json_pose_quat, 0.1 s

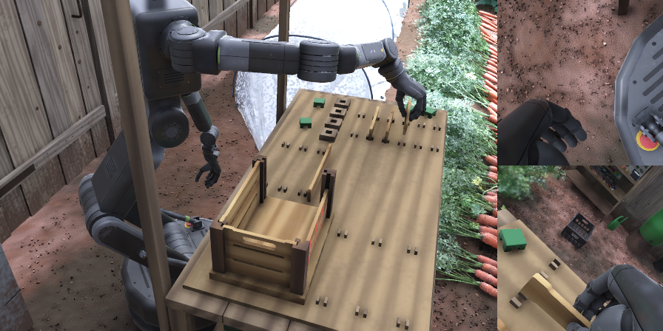R 644 -374 947, 0 0 -100, 82 -57 0, 4, tips 15 39 123, 20 58 124, 4 57 124, -12 55 122, -28 56 109. L 171 250 411, -65 5 -76, -76 8 65, 42, tips 15 -18 125, 21 -75 125, 4 -75 125, -12 -76 122, -27 -78 109. Base. Camera -329 -1367 1672, 33 75 -57, 91 -41 -1
{"right": {"position": [0.644, -0.374, 0.947], "rotation": [0.000, 0.886, 0.465, 0.001], "gripper": 0.004, "thumb": [0.015, 0.039, 0.123], "index": [0.020, 0.058, 0.124], "middle": [0.004, 0.057, 0.124], "ring": [-0.012, 0.055, 0.122], "little": [-0.028, 0.056, 0.109]}, "left": {"position": [0.171, 0.250, 0.411], "rotation": [0.237, 0.630, -0.695, -0.253], "gripper": 0.042, "thumb": [0.015, -0.018, 0.125], "index": [0.021, -0.075, 0.125], "middle": [0.004, -0.075, 0.125], "ring": [-0.012, -0.076, 0.122], "little": [-0.027, -0.078, 0.109]}, "base": [0.000, 0.000, 0.000]}

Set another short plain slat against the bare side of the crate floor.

{"right": {"position": [0.614, -0.385, 0.962], "rotation": [0.005, 0.861, 0.508, 0.000], "gripper": 0.000, "thumb": [0.016, 0.048, 0.120], "index": [0.020, 0.051, 0.122], "middle": [0.004, 0.056, 0.123], "ring": [-0.012, 0.055, 0.121], "little": [-0.028, 0.057, 0.109]}, "left": {"thumb": [0.015, -0.018, 0.124], "little": [-0.027, -0.077, 0.109]}}
